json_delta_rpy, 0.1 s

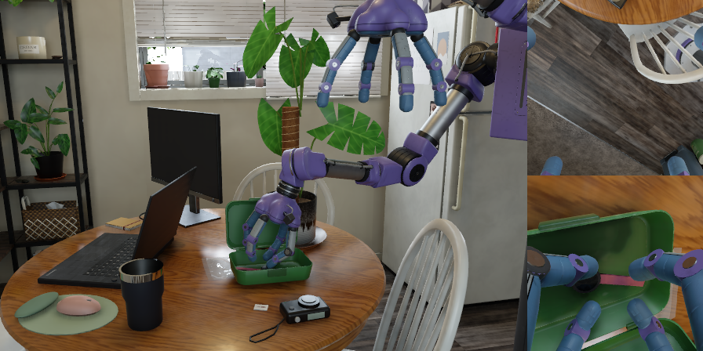R 729 -434 817, 37 -16 -92, 26 -93 27, 50, tips 0 -37 178, 33 0 177, 0 33 177, -38 1 178. L 723 -45 1252, 0 -1 -100, -50 -86 0, 195, tips 0 110 179, 110 0 179, 0 -110 179, -110 0 179. Camera 1389 515 1299, -56 -80 -22, -81 58 -1

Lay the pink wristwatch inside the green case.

{"right": {"position": {"x": -5.3, "y": 6.6, "z": 14.0}, "rotation": {"roll": -0.7, "pitch": -1.3, "yaw": 0.9}, "grip": 0.28}}
